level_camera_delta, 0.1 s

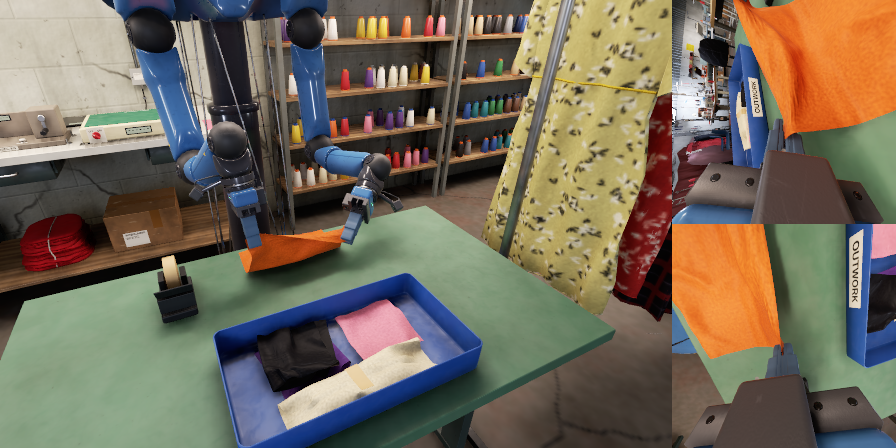R -186 434 700, 16 97 -17, 40 -22 -89, 2. L 25 476 782, -37 53 -76, 12 84 53, 6. Base. Camera 548, 0 49 87, 100 1 0

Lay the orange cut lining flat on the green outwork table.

R503509493503500502501 L503506494500499499499 B500500500
